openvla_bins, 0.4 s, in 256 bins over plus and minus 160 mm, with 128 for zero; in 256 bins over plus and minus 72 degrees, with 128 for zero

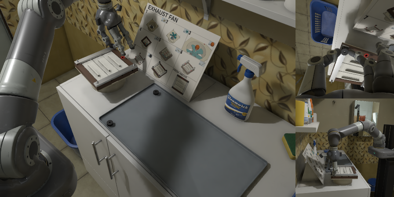R -174 -266 1226, 4 72 69, 81 38 -44, 21, tips 0 -23 176, 30 100 175, 0 21 178, -30 96 176. Camera 809, -2 -70 -71

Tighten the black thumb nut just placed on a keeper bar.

128 128 128 129 184 185 10 128 128 128 128 128 128 128 128 128 128 128 128
